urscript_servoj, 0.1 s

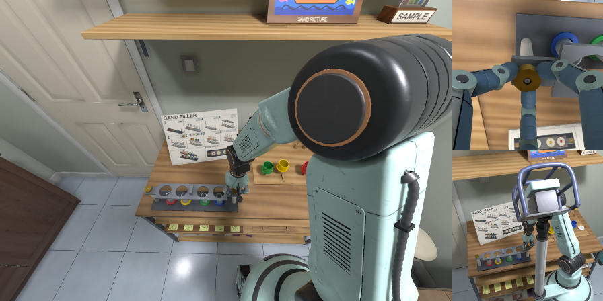R joints -25 23 127 0 27 -38, 340 171 141, -3 2 -100, 46 89 1, 22, tips 0 -19 146, 17 10 146, -16 10 145. Torso joints 320. Base. Head 0 50. Camera 45 210 768, 64 0 -77, 0 -100 0
servoj([-0.4390, 0.4038, 2.2155, 0.0049, 0.4716, -0.6564])
rq_move(215)
set_thumb([0.000, -0.019, 0.146])
set_index([0.017, 0.010, 0.146])
set_middle([-0.016, 0.010, 0.145])
set_torso([0.320])
set_base([0.000, 0.000, 0.0000])
set_head([-0.0003, 0.8710])

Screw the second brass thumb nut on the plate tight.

servoj([-0.4349, 0.4015, 2.2152, 0.0205, 0.4755, -0.1594])
rq_move(241)
set_thumb([0.000, -0.002, 0.137])
set_index([-0.004, -0.002, 0.133])
set_middle([0.003, -0.004, 0.133])
set_head([-0.0030, 0.8705])
